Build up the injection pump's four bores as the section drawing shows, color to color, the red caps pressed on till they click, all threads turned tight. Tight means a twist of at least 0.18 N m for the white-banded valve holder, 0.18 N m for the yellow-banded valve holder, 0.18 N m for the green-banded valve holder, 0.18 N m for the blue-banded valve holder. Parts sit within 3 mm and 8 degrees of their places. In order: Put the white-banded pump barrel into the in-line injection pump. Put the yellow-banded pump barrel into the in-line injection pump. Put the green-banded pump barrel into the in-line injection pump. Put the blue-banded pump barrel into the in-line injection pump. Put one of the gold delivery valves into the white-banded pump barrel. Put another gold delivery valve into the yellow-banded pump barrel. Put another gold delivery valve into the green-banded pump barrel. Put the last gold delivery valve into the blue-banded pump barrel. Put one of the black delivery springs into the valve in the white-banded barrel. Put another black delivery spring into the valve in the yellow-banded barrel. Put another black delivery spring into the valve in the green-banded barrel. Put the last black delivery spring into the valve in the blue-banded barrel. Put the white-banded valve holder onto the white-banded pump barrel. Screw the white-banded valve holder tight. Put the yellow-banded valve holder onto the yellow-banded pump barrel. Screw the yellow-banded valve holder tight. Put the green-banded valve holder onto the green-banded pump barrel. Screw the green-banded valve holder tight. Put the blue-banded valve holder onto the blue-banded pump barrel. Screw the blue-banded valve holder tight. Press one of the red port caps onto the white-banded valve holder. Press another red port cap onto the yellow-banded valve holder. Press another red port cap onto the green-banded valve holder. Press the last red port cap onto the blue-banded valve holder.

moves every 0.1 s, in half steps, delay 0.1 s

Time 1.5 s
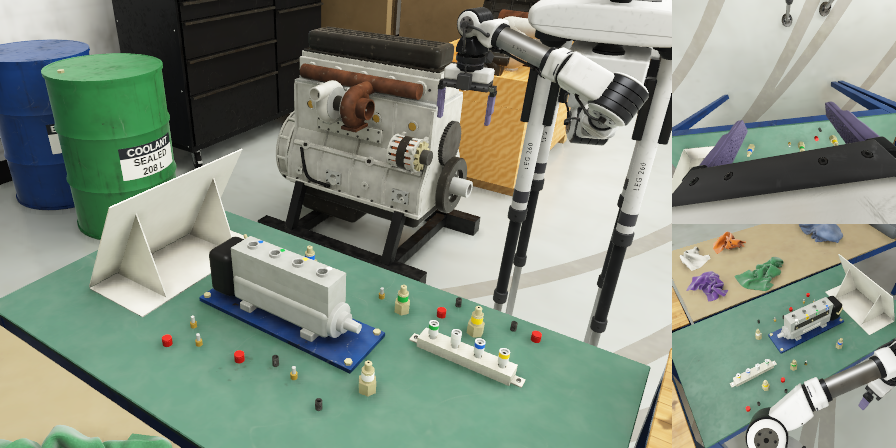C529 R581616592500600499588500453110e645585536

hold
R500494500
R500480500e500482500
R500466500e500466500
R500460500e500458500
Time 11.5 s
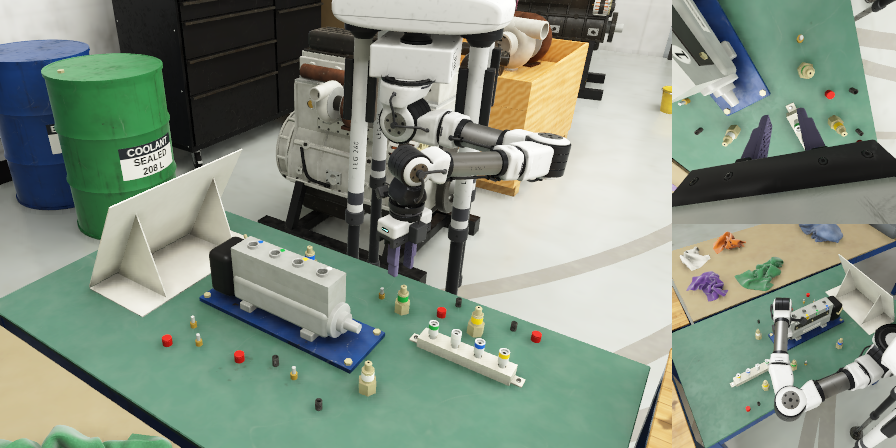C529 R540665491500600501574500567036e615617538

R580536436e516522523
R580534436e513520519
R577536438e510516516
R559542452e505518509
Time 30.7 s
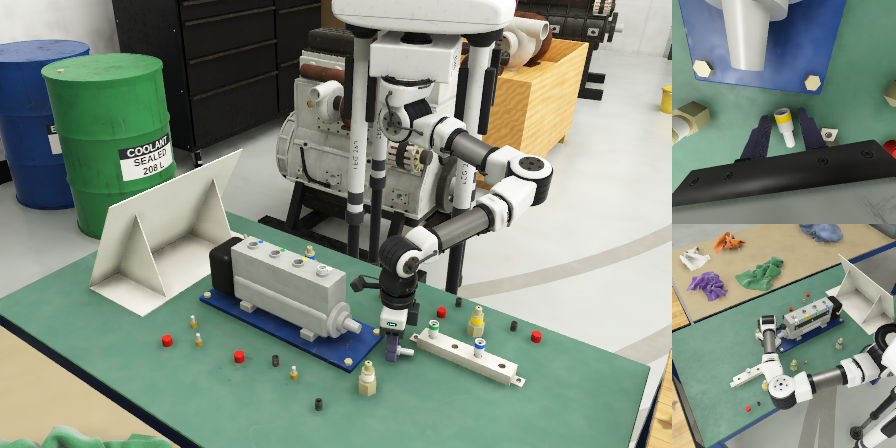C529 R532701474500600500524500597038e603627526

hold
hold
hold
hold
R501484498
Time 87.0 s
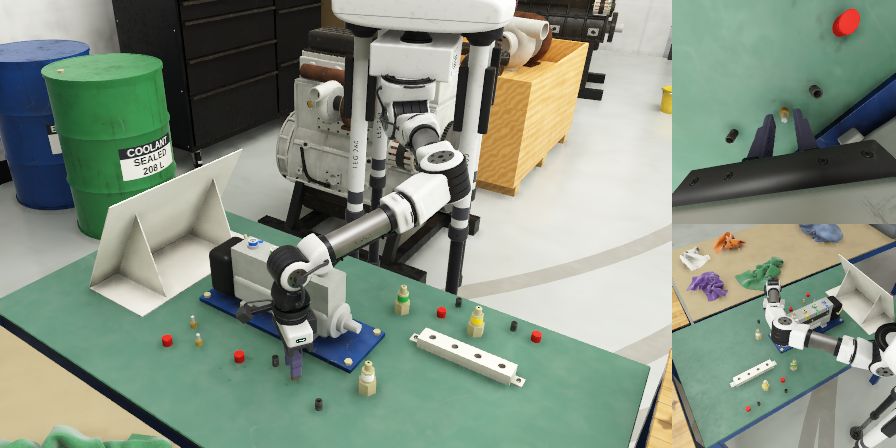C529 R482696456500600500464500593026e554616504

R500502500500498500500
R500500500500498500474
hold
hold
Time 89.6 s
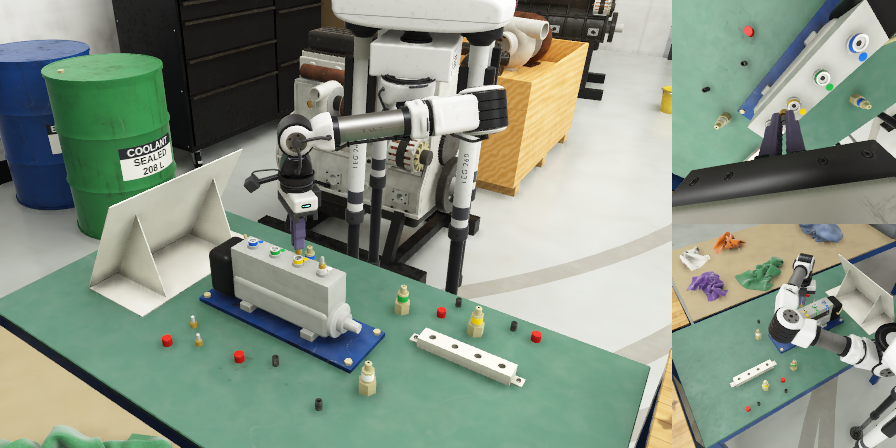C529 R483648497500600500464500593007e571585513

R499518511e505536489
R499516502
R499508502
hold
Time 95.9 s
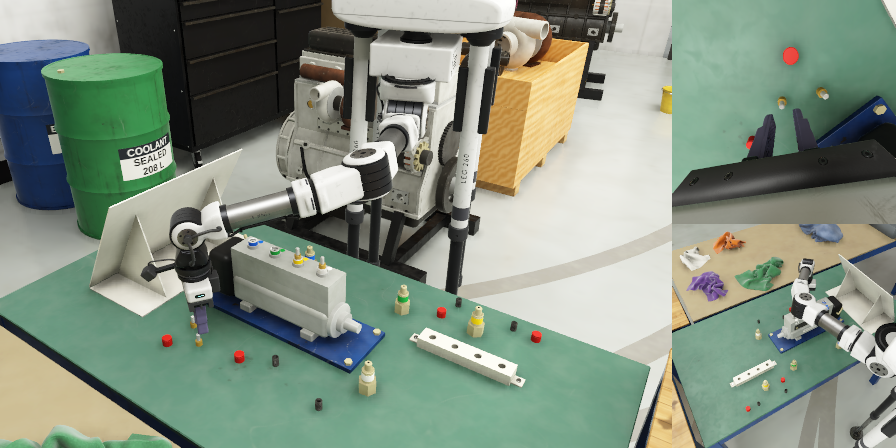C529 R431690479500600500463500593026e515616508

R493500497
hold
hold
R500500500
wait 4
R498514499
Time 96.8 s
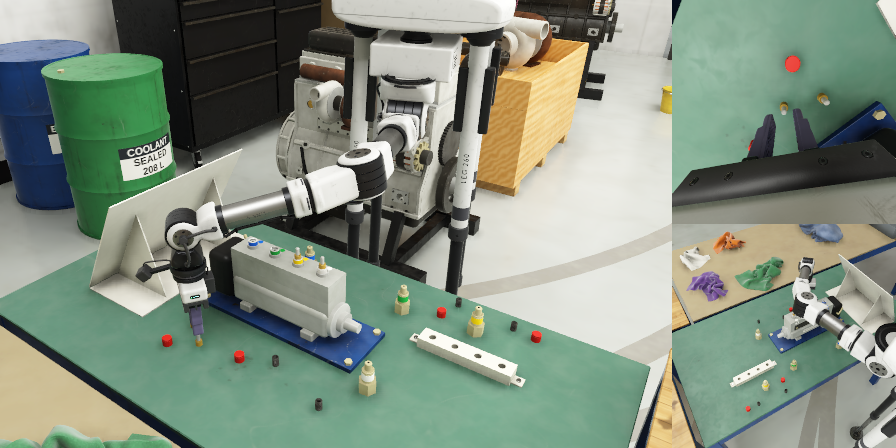C529 R430690479500600500463500593026e514616509

R498530499
R500532500
R501526498
R501514498
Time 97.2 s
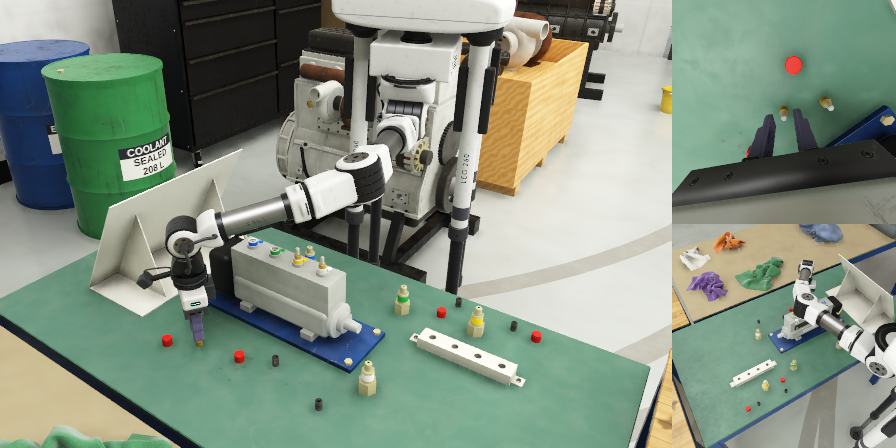C529 R430695479500600500463500593026e513619509

R500508500
hold
hold
R500500500500500500474
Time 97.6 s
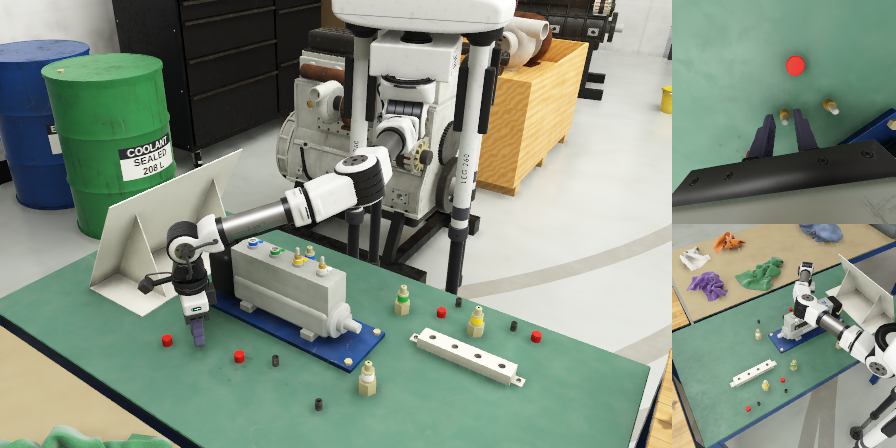C529 R430697479500600500463500593026e513620509

hold
hold
hold
hold
hold
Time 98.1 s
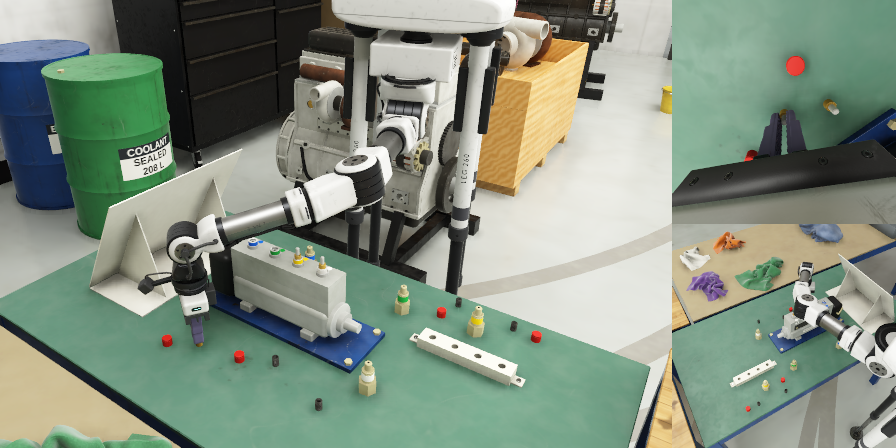C529 R430697478500600500463500593007e513620509

hold
hold
R499478502
R501454503
R510426507
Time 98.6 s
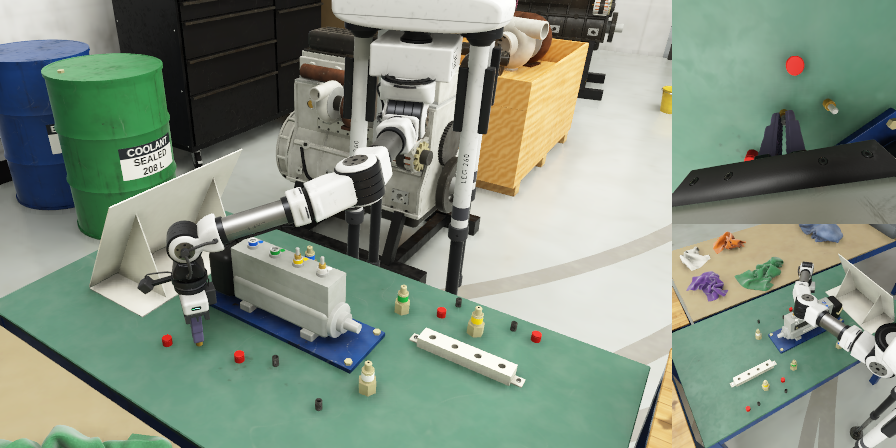C529 R430694479500600500464500593007e513617509

R523408513
R541406526
R556414537
R567424546503500499500
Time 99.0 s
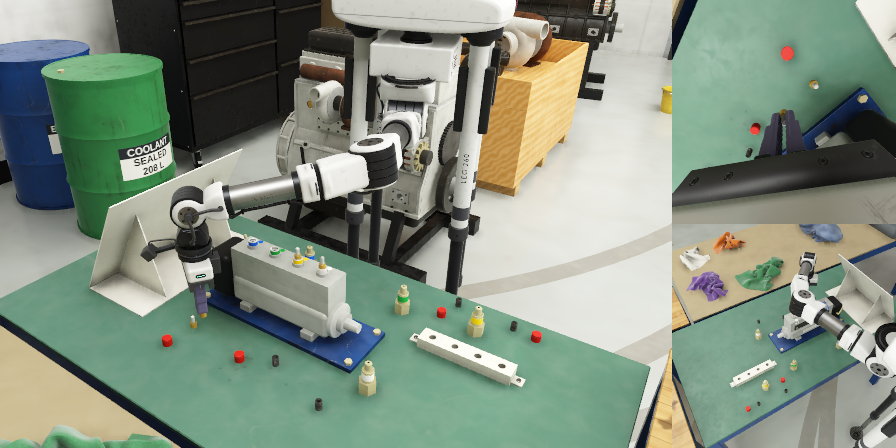C529 R437675483500600499464501593007e525605506

R573432551
R575436552
R577436553
R577436553
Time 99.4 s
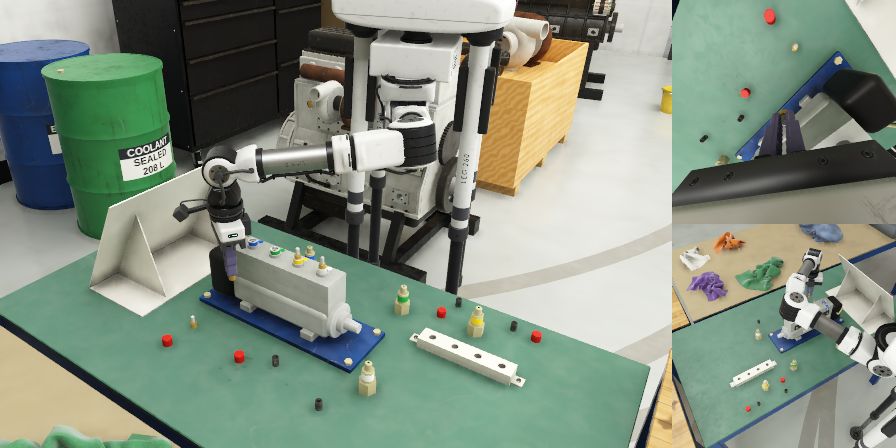C529 R452660494500600499464501593007e543594506

R575440552
R565454545
R553472538e555488510
R532498521
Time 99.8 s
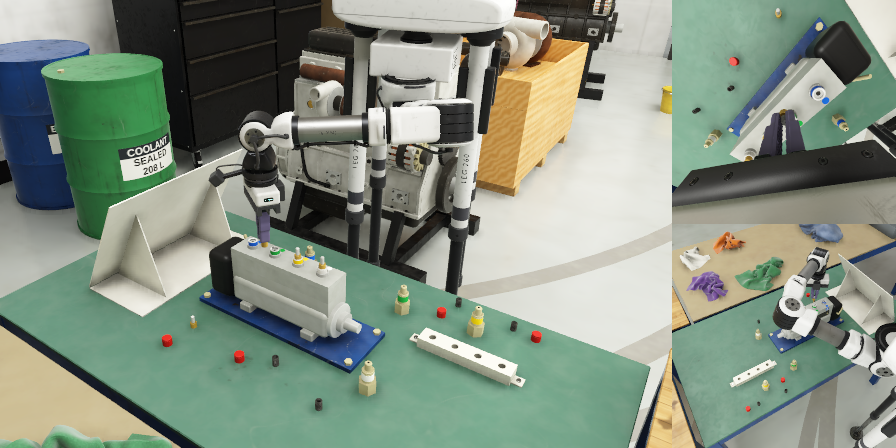C529 R467649505500600499464501593007e558588509

R512518508502500501500
R502518501
R500508500
R500502500
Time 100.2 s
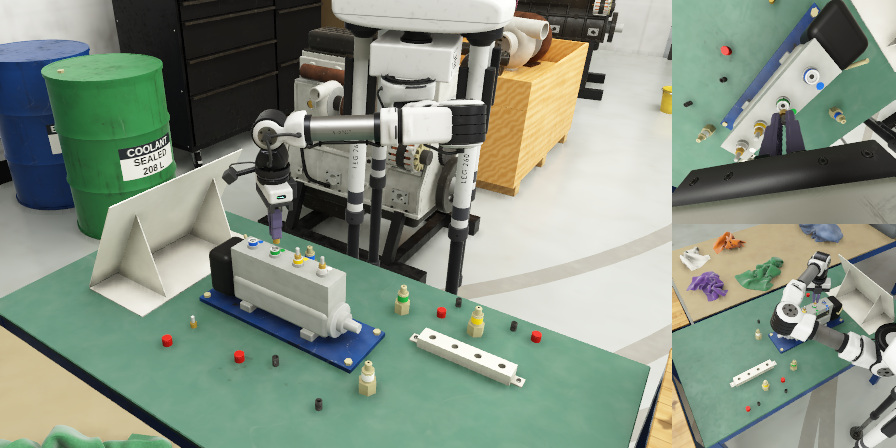C529 R470651507500600500464500593007e560589508

hold
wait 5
R498502499
R495506497
R493508497
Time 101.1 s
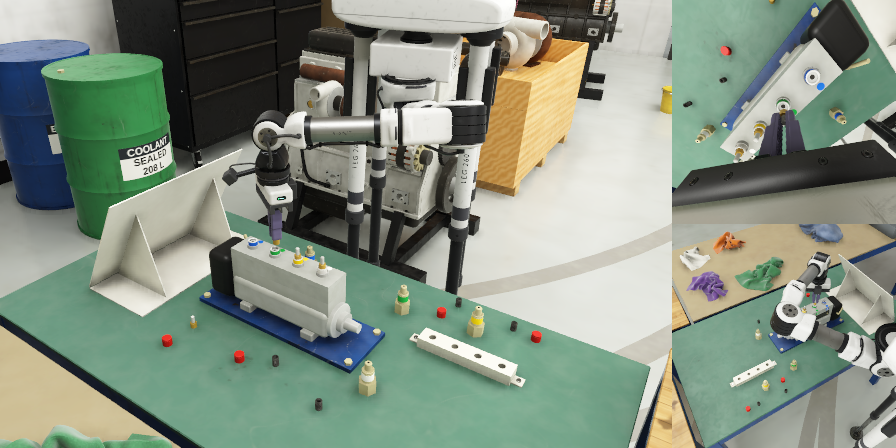C529 R470652507500600500464500593007e559590508

R495510497
R498510499
R500510500
R499512502
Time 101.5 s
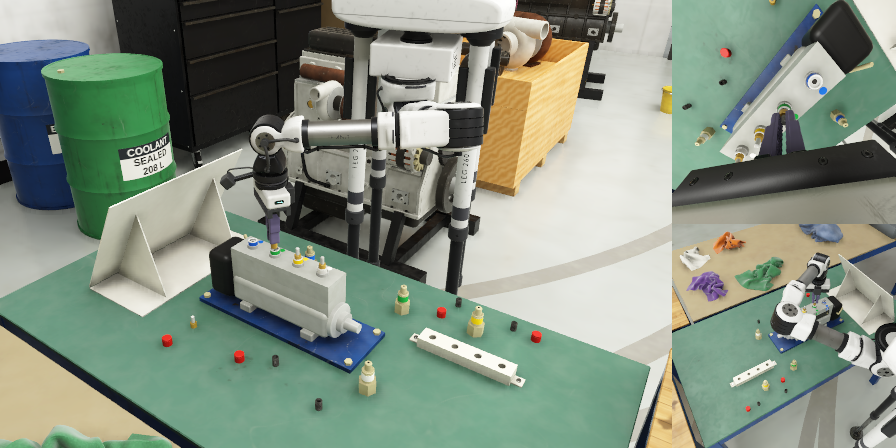C529 R469654506500600500464500593007e558591508

R499510502
R500506500
hold
hold
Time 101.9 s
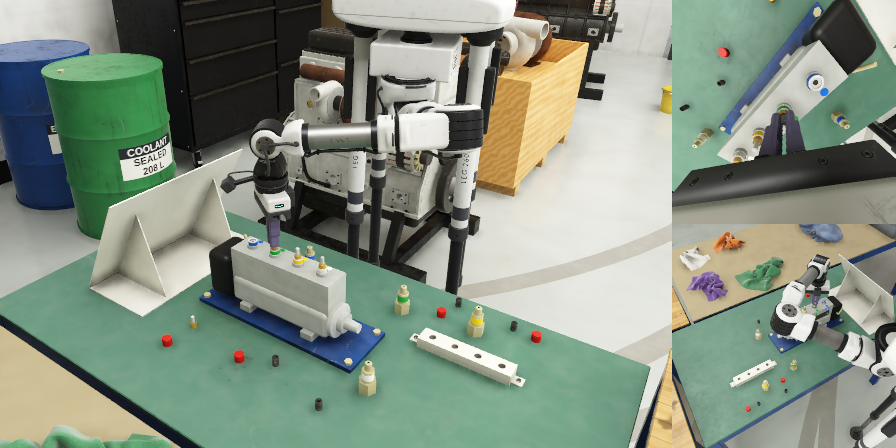C529 R469656507500600500464500593007e558591508

R500502500500500500516
hold
hold
hold
hold
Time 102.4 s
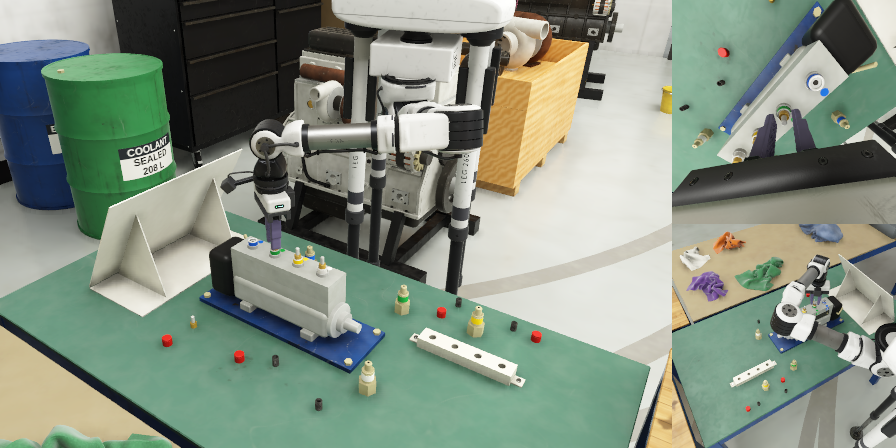C529 R469656507500600500464500593023e558591508

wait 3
R500480500
R496462498500500500503
R475462493
R452480489500498500500
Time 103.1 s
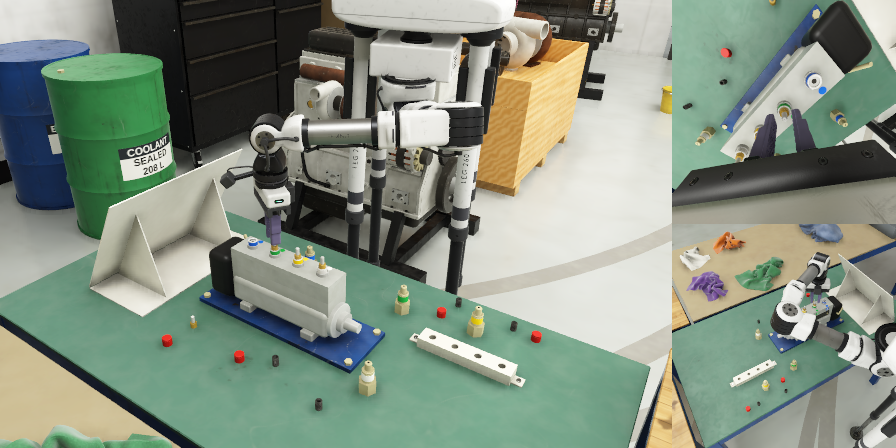C529 R468651506500600500464500593023e556589508

R431514483500496500500
R419548480500496500500
R415562479498496499500
R415566479498496499500
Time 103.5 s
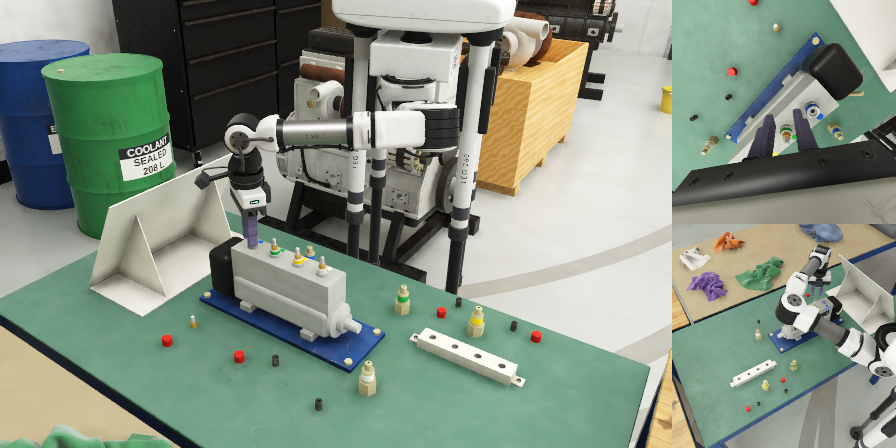C529 R453655502500600500461500592026e539593506

R415566479500494500500
R419570480
R432580484497496501500
R447588486497496501500
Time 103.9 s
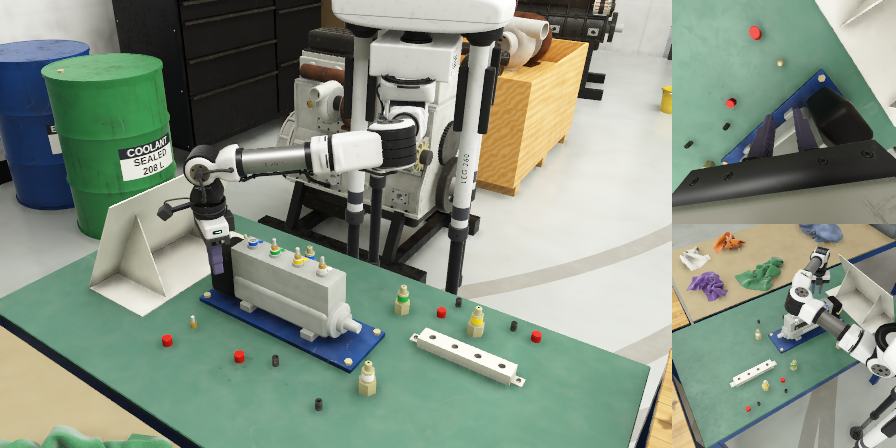C529 R435670498501600501458500591026e521603507

R467582491499496502500
R485570495
R496552498
R498532499
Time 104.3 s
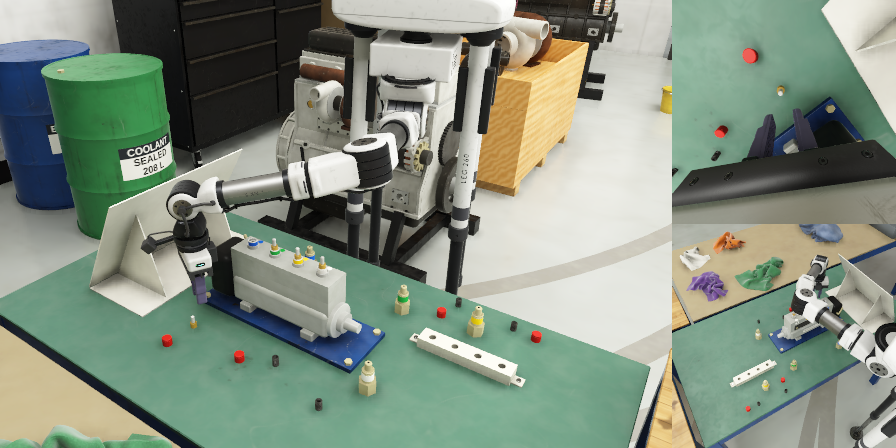C529 R429686496500600500456500590026e516612508

R500518500
R500508500
hold
hold
